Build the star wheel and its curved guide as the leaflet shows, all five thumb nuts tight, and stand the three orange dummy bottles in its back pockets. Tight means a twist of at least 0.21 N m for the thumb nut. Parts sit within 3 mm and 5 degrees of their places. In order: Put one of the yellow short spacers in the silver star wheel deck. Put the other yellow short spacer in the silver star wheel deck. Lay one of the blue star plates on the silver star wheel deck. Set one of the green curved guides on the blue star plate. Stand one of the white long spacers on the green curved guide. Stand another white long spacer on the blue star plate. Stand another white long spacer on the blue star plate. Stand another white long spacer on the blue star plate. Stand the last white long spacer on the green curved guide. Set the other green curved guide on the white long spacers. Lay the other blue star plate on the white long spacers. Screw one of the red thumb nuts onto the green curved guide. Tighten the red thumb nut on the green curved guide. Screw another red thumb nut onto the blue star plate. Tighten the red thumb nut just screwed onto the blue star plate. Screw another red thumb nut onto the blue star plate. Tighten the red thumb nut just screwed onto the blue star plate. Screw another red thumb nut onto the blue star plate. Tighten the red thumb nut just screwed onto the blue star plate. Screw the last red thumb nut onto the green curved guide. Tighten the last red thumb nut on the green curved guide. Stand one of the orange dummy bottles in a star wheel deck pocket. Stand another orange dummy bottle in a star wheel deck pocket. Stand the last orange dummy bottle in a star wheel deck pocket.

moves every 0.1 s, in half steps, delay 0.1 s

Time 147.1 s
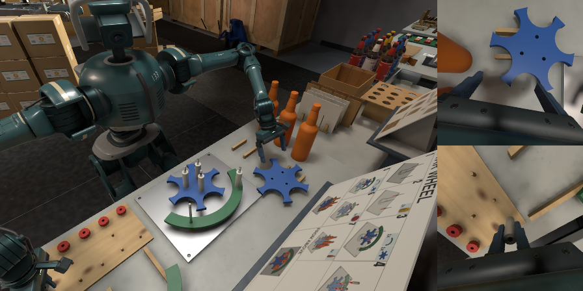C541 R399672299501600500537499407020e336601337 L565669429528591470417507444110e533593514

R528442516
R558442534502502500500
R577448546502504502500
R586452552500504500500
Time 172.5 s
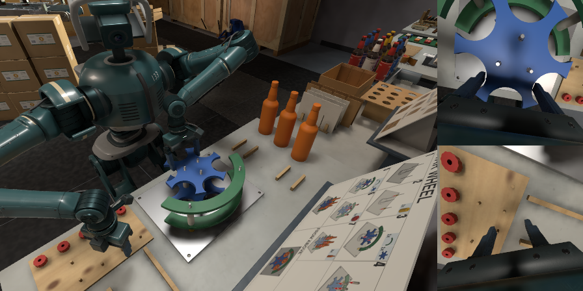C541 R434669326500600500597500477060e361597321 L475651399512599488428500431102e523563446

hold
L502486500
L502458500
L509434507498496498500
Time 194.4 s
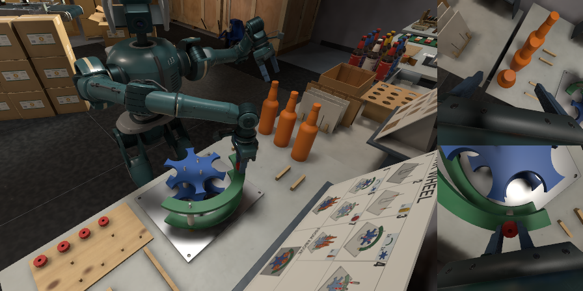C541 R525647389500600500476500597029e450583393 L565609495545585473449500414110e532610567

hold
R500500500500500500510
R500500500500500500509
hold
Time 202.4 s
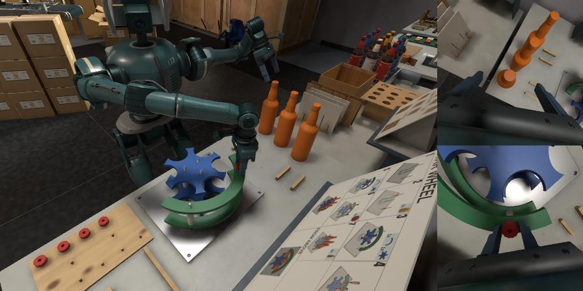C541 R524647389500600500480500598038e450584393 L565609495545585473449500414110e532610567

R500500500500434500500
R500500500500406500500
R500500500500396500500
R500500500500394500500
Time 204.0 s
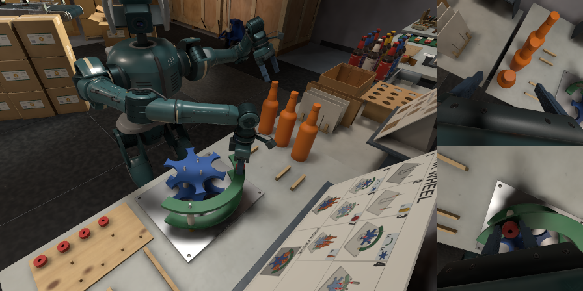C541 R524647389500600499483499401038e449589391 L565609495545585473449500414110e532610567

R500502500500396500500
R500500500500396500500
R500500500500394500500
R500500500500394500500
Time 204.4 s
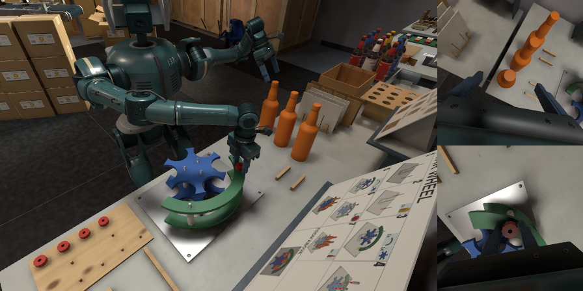C541 R524647389500600500565500424038e449590391 L565609495545585473449500414110e532610567

R500500500500394500500
R500500500500394500500
R500500500500396500500
R500500500500396502500
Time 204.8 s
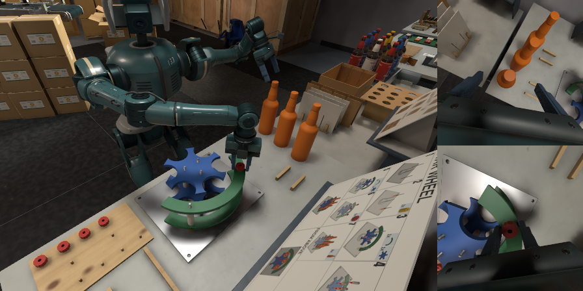C541 R524647389501600499600499493038e449591390 L565609495545585473449500414110e532610567

R500500500500394502500
R502500500502394500500
R500500500502394500500
R500500500500418500500
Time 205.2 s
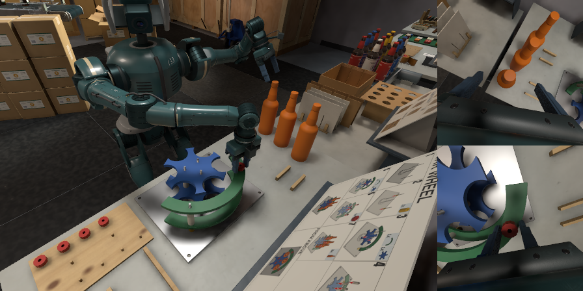C541 R525647389500600500575500566038e449592391 L565609495545585473449500414110e532610567

R500500500500460500500
hold
hold
R500500500500502500462
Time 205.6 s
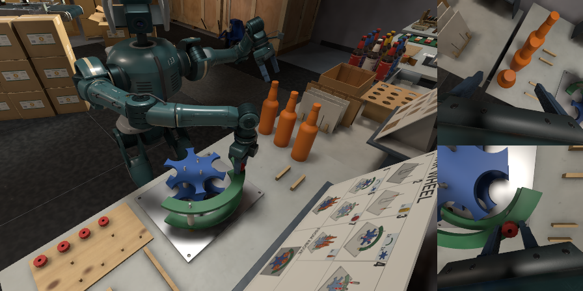C541 R524647389500600500554500584038e449592391 L565609495545585473449500414110e532610567

hold
hold
hold
R500500500500506500500
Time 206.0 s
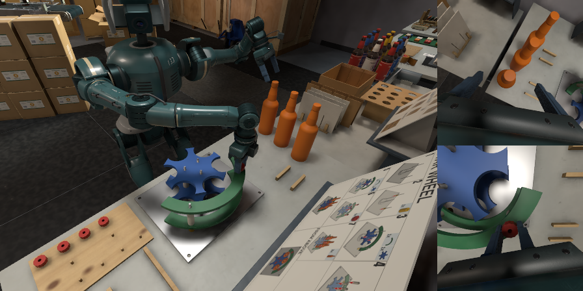C541 R524647389500600500555500584029e449592391 L565609495545585473449500414110e532610567

R500500500498542500500
R500500500498584500500e502488502
R500500500498602500500
R500500500498604500500
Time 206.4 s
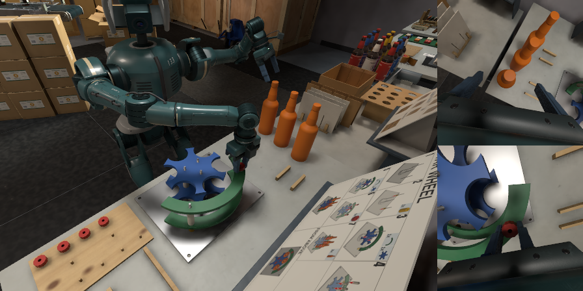C541 R524647389500600500584500555029e449591391 L565609495545585473449500414110e532611567

R500500500500606500500
R502500500500606500500
R502500500498606500500
R502500500498606500500
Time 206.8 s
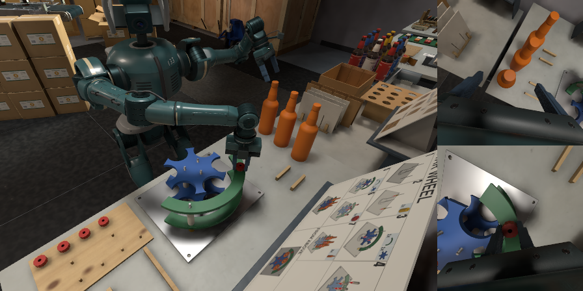C541 R524647389500600500598500480029e449590391 L565609495545585473449500414110e532611567

R502500500500606500500
R502500500500606500500
R502500500500606500500
R502500500500604500500
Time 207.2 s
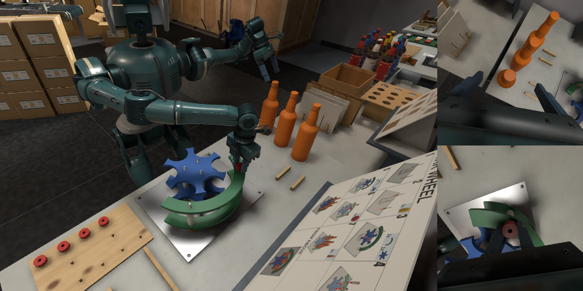C541 R524647389500600500554500416029e449590391 L565609495545585473449500414110e532611567

R502500500500604500500
R502500500500606500500
R502500500500606500500
R502500500500606500500
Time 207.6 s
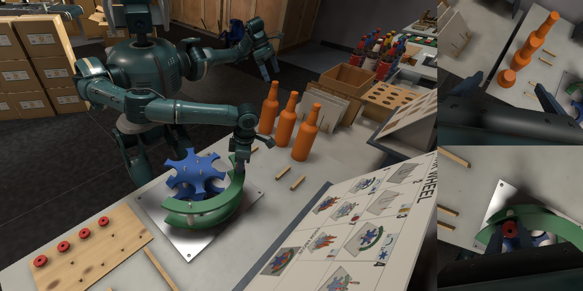C541 R524647389500600500489500401029e449589391 L565609495545585473449500414110e532611567

R502500498500606500500
R502500498500606502500
R502500498500606502500
R502500498498606500500
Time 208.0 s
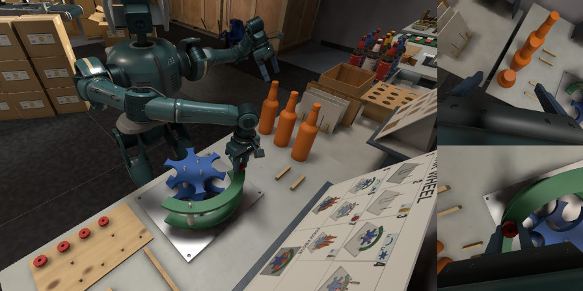C541 R524647389500600500416500445029e449588391 L565609495545585473449500414110e532611567

R502500498498606500500
R502500498498606500500
R502500498498606500500
R500500498498606502500e503486508
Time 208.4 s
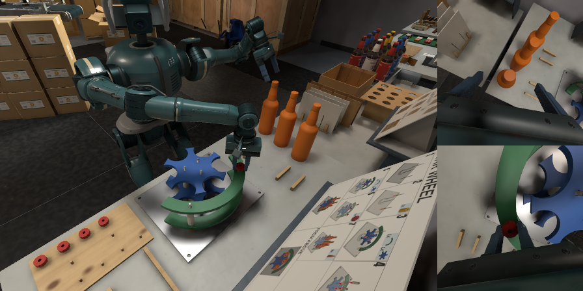C541 R524648389500600500402500521029e449587392 L565609495545585473449500414110e532611567

R500500498500606502500
R500500498500606502500
R500500498500606502500
R500500498500598502500
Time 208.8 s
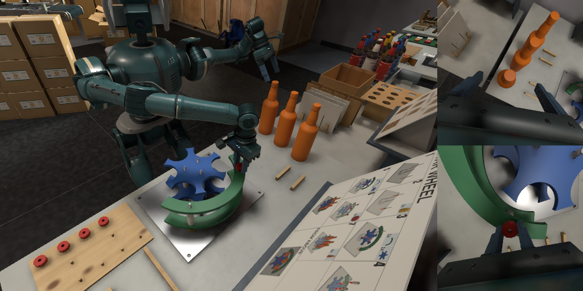C541 R524648389500600500438500578029e450585393 L565609495545585473449500414110e532610567

R500500500500562502500
hold
R500500500500504500500
hold
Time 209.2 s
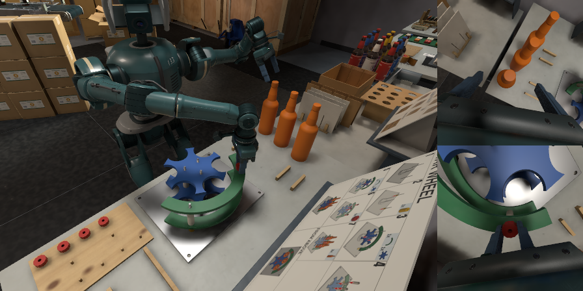C541 R525648389500600500480500598029e450584393 L565609495545585473449500414110e532610567

hold
R500500500500500500510
R500500500500500500509
hold
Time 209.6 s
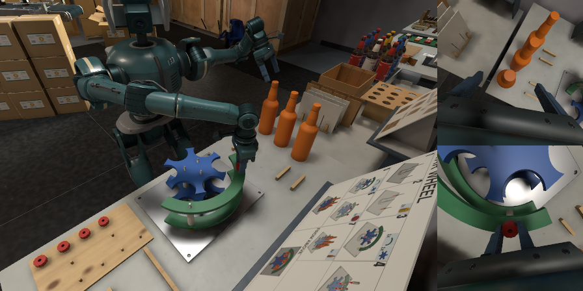C541 R525648389500600500480500598034e450584393 L565609495545585473449500414110e532610567

hold
R500500500500492502500
R500500500500456500500
R500500500500418500500
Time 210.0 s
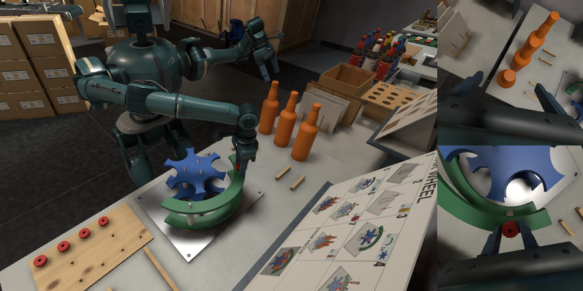C541 R525648389500600500474500597038e450584393 L565609495545585473449500414110e532610567

R500500498500398500500
R500500500500394500500
R500500500500396500500
R500500500500396500500
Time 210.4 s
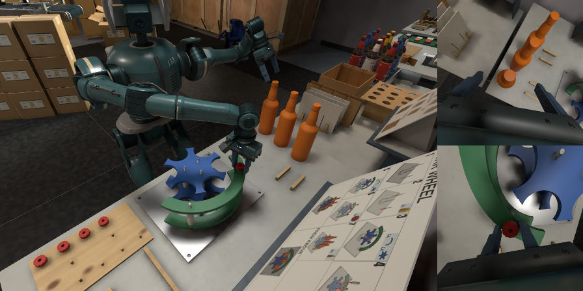C541 R525647389500600500421500561038e450585392 L565609495545585473449500414110e532610567

R500502500500394500500
R500500500500394500500
R500500500500394500500
R500500500500394500500
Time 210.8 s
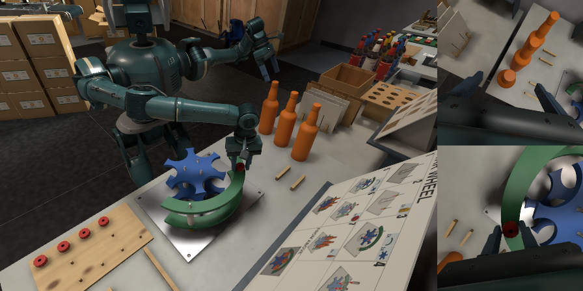C541 R525648389500600500401500488038e450587392 L565609495545585473449500414110e532610567

R500500500500396500500
R500500500500396500500
R500500500500394500500
R500500500500394500500
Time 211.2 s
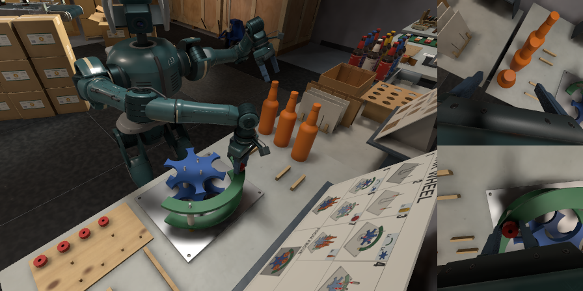C541 R524648389500600499438500421038e449588391 L565609495545585473449500414110e532610567

R500500500500394500500
R500500500502396500500
R500500500500396502500
R500500500500394500500
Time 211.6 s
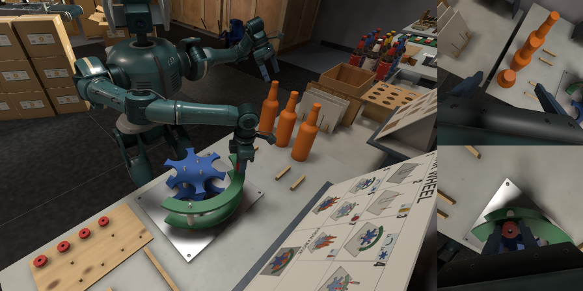C541 R524647389500600500512500401038e449590391 L565609495545585473449500414110e532610567

R500500500500394500500
R500500498500402500500
R500500500500438500500
hold
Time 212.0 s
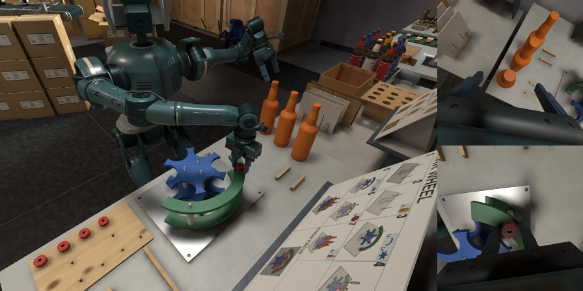C541 R524648389500600499581500441038e449591391 L565609495545585473449500414110e532610567

hold
R500500500500500500500
hold
R500500500500500500462
hold
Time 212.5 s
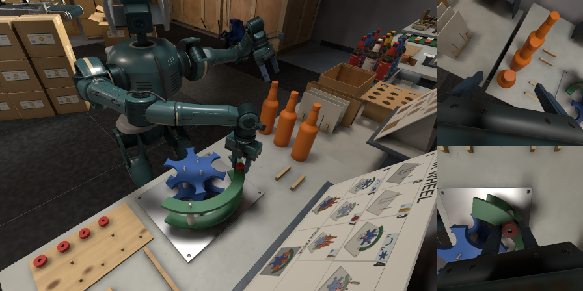C541 R524648389500600499583500445036e449591391 L565609495545585473449500414110e532610567

hold
hold
R502500500500508500500
R502500500500544500500
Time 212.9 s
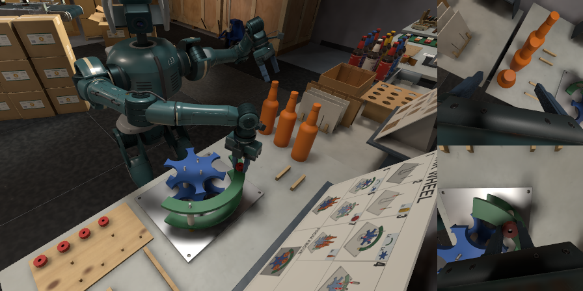C541 R524648389500600500583500445029e449591391 L565609495545585473449500414110e532610567

R502500500500584500500
R502500500500604500500
R502500500500608500500e503490504
R502500500500610500500
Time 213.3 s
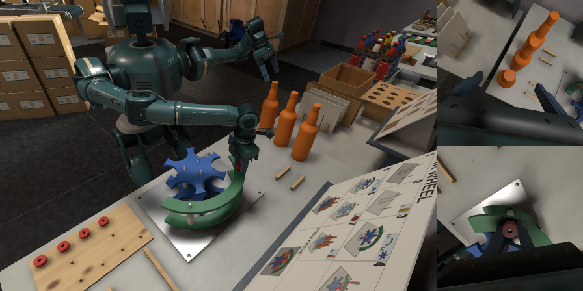C541 R524648389500600500537500407029e449590391 L565609495545585473449500414110e532610567

R502500500500610500500
R502500500498610500500
R502500500498608500500
R502500500498608500500
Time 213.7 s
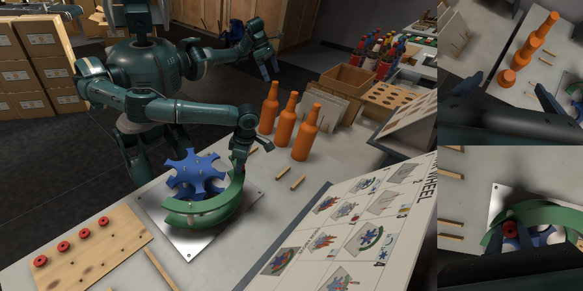C541 R524648389500600500458500409029e449589391 L565609495545585473449500414110e532610567

R502500500498608500500
R502500500498610500500
R502500500498610500500
R502500500498608500500
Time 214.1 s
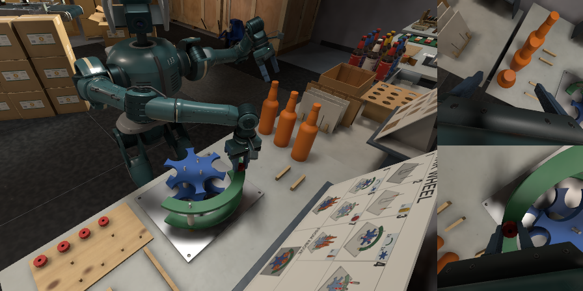C541 R524648389500600500406500467029e449588391 L565609495545585473449500414110e532610567

R502500500498608502500
R500500500498608502500
R500500500500608500500
R500500500500610500500
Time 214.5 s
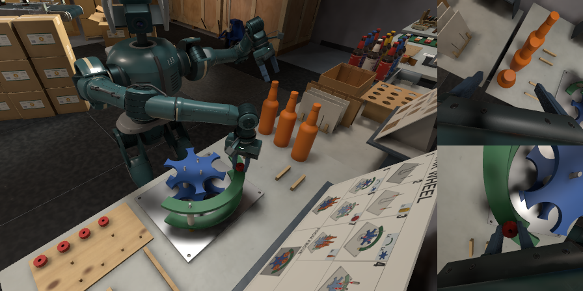C541 R524648389500600500410500544029e450587392 L565609495545585473449500414110e532610567

R500500500500602500500
R502500500500564500500
R500500500500526500500
hold
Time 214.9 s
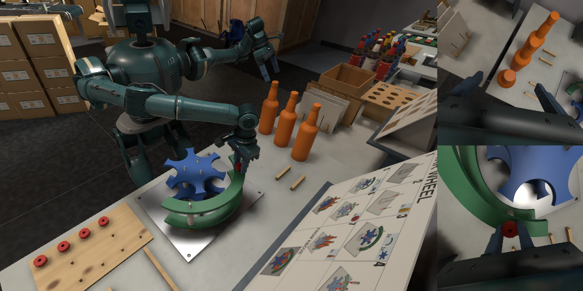C541 R524648389500600500448500585029e450585392 L565609495545585473449500414110e532610567

hold
R500500498500526500500e505490507
R500500498500546502500
R500500500500536500500
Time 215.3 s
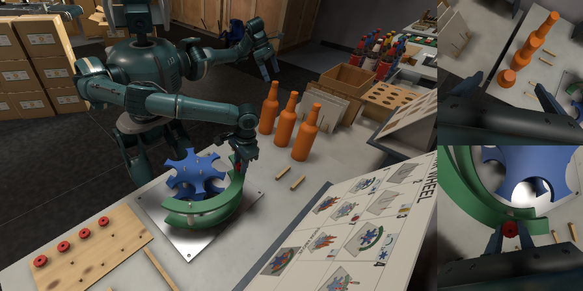C541 R524648389500600500458500591030e450585393 L565609495545585473449500414110e532610567

R500500500500516500500
hold
hold
R500500500500502500517
